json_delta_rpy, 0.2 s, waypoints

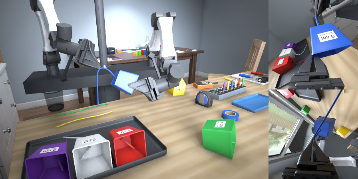R 403 -80 204, 53 82 -23, -81 40 -44, 2. L 468 40 134, 0 -97 -23, -93 8 -35, 1. Camera 1145 -143 364, -90 26 -34, 29 96 -3

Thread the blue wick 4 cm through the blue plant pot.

{"right": {"position": {"x": -0.9, "y": 3.0, "z": -0.1}, "rotation": {"roll": -0.1, "pitch": -0.1, "yaw": -0.1}, "grip": 0.00}, "left": {"grip": 0.00}}
